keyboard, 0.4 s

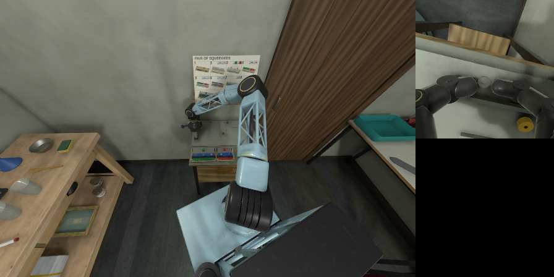R -110 927 774, 0 100 -3, -22 3 98, 18, tips 0 -22 158, 30 125 157, 0 19 160, -30 125 157. Camera 936, 0 78 63, 100 0 0

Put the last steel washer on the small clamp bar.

> x9 thumb 0 5 0 middle 0 -4 0 ring 0 1 -1
